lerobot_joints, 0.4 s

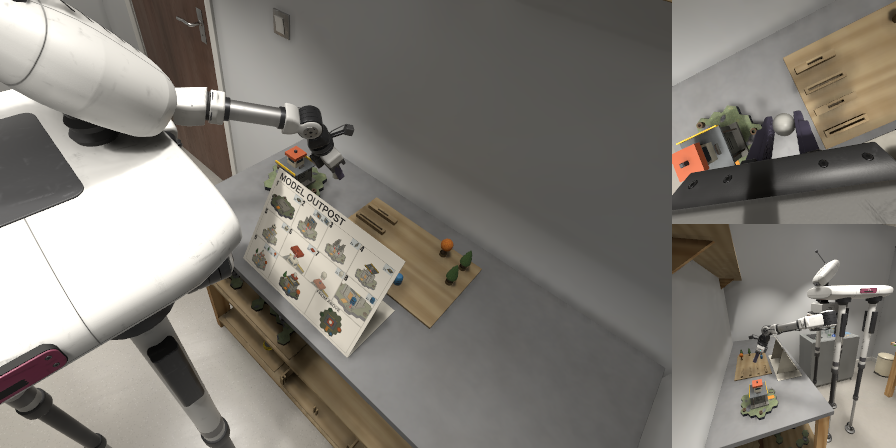R joints -80 109 97 113 87 52 -27, 752 165 179, 44 -8 -89, -16 -99 1, 28. Torso joints 685. Base. Camera 105 -461 931, 49 46 -74, 74 -67 7
{"j1.pos": -80.1, "j2.pos": 108.5, "j3.pos": 97.2, "j4.pos": 113.5, "j5.pos": 86.7, "j6.pos": 51.8, "j7.pos": -26.6, "grip.pos": 25, "t1.pos": 684.7, "forward.pos": 0.0, "left.pos": 0.0, "turn_left.pos": 0.0}

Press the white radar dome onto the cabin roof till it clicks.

{"j1.pos": -85.9, "j2.pos": 109.0, "j3.pos": 96.8, "j4.pos": 106.0, "j5.pos": 83.6, "j6.pos": 53.9, "j7.pos": -23.8, "grip.pos": 20, "t1.pos": 684.7, "forward.pos": 0.1, "left.pos": 0.0, "turn_left.pos": 0.0}
